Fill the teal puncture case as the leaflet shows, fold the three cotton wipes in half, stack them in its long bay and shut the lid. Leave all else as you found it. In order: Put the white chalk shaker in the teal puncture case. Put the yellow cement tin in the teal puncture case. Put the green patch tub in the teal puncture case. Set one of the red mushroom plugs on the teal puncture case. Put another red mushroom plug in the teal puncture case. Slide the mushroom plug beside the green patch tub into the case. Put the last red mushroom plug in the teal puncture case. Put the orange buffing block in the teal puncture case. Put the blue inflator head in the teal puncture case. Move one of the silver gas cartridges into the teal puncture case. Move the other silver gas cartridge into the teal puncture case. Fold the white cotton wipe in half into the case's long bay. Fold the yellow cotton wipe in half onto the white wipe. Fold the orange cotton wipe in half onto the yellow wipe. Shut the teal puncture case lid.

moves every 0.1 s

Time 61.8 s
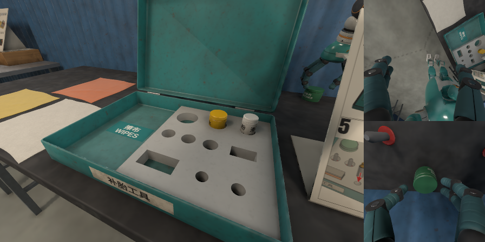C532 R628545386507597523404500527068t500457645i512541647m488542647e612457305 L404439273500600500585500553126t500575645i512426647m488426647e405415208 E469532

R501514504
R501511503
R500507502500499500500
R500503501
R500501500
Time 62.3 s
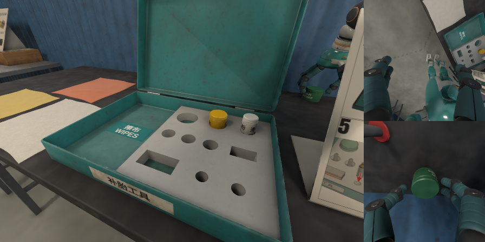C532 R628549387506597523403500526068t500457645i512541647m488542646e610462307 L404439273500600500585500553126t500575645i512426647m488426647e405415207 E469532

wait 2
Rt500505500i500495500m500495500
hold
Rt500505500i500495500m500495500
Rt500505500i500495500m500495500
Rt500505500i500495500m500495500
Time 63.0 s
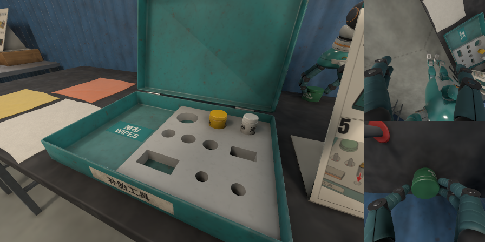C532 R628549387506597523403500526056t500463645i512535647m488536646e610462307 L404439273500600500585500553126t500575645i512426647m488426647e405415207 E469532

Rt500505500i500495500m500495500
Rt500505500i500495500m500495500
Rt500500501i500499500m500499500
Rt500506499i500495499m500495499
Rt500514497i500490498m500491498
Rt500519495i500486497m500487497
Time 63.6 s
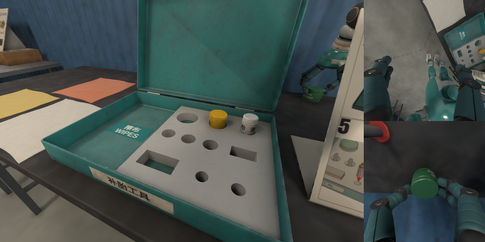C532 R628549387506597523403500526049t500467645i512532647m488533646e610462307 L404439273500600500585500553126t500575645i512426647m488426647e405415207 E469532

hold
Rt500518495i500485496m500485497
hold
Ri500485497
hold
hold
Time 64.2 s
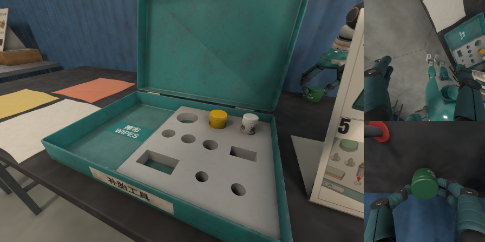C532 R628549387506597523403500526048t500468645i512532647m488532646e610462307 L404439273500600500585500553126t500575645i512426647m488426647e405415207 E469532

R500491499
R499481498
R499470497
R498465495
R497463491e512476485
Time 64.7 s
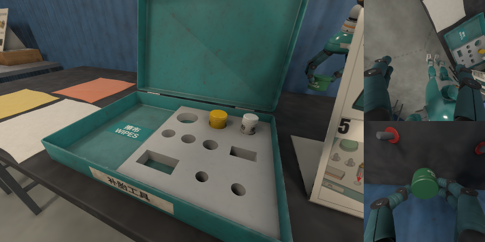C532 R627536385506597523403500526048t500468645i512532647m488532646e614454303 L404439273500600500585500553126t500575645i512426647m488426647e405415207 E469532

R494464487e514475481
R493466483
R492468481
R492467481
R492467481
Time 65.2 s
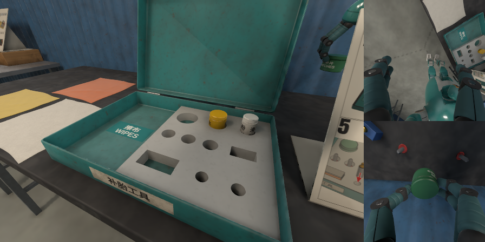C532 R623517376506597523403500526048t500468645i512532647m488532646e623445290 L404439273500600500585500553126t500575645i512426647m488426647e405415208 E469532

R491467481
R491468481
R491468480
R491468480
R490470480
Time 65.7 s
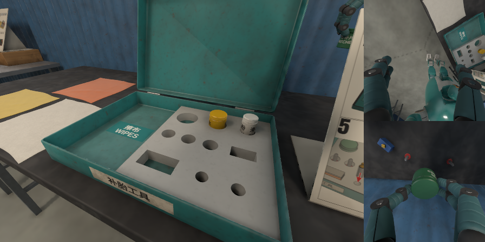C532 R618500365506597523404500526048t500468645i512532647m488532646e630443279 L404439273500600500585500553126t500575645i512426647m488426647e405415208 E469532

R488472479
R485474478500499500500
R483475478500497500500
R481478477500496500500
R479480476500496500500e506506490
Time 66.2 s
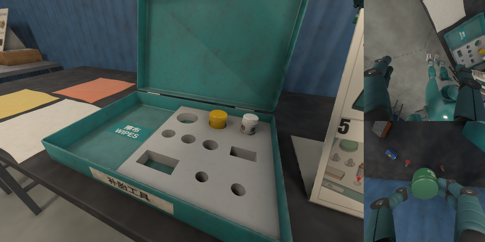C532 R609486353506597524402500522048t500468645i512532647m488532646e634444271 L404439273500600500585500553126t500575645i512426647m488426647e405415207 E469532

R478481475500497500500
R478482475500497501500
R477482474500496501500
R477482475500496500500
R476483475500496500500
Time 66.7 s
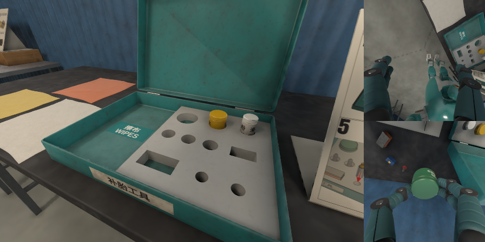C532 R596476339504597526401500516048t500468645i512532647m488532646e636445268 L404439273500600500585500553126t500575645i512426647m488426647e405415207 E469532

R476484476500496500500
R474486479500496500500
R472488482500496500500
R470492485499496500500
R472495488499496500500
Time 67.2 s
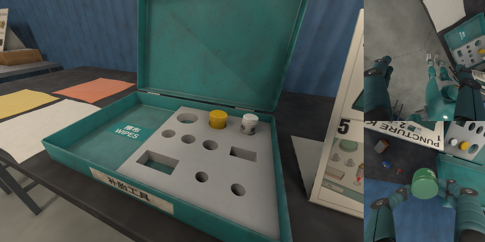C532 R581470329502597526400500508048t500468645i512532647m488532646e635444270 L404439273500600500585500553126t500575645i512426647m488426647e405415207 E469532

R482498494
R494499498
hold
hold
R485501499500498501500
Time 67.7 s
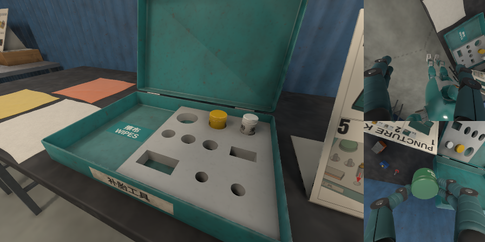C532 R578469327501597526400500507048t500468645i512532647m488532646e633443273 L404439273500600500585500553126t500575645i512426647m488426647e405415207 E469532

R469503497500496501500
R461504497499495500500
R461505498499495500500
R462505499500495500500
R462505499500495500500
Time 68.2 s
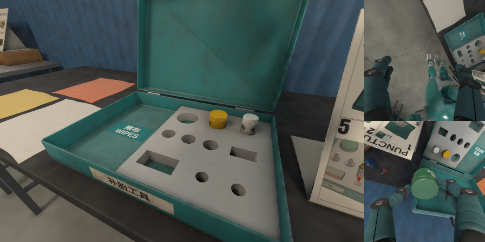C532 R557472326499597525400500497048t500468645i512532647m488532646e625438284 L404439273500600500585500553126t500575645i512426647m488426647e405415207 E469532

R461505499500495500500
R461505499500495501500
R462506499499496501500e475490520
R464507499499496500500
R466509501500495500500
